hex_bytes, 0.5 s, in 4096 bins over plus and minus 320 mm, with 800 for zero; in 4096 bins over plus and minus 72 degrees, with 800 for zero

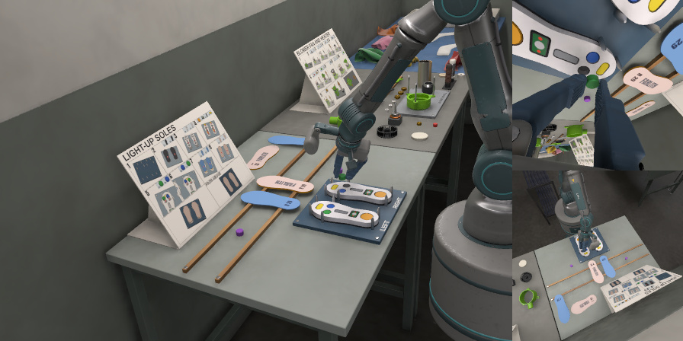R 178 714 1317, -13 89 44, -95 -25 21, 20. Base. Camera 1594, -5 46 89, 99 10 0

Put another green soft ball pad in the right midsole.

7FF7B186B8077FE80BCF3800800800
